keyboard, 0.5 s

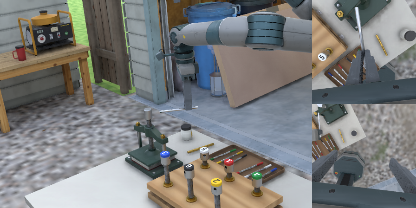R 55 226 1713, 0 100 0, -2 0 100, 128. L 61 577 1439, 0 100 0, -8 0 100, 7. Camera 1580, -4 36 93, 100 10 0

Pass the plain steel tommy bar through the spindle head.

L> a18 f4 w3 e2 x7
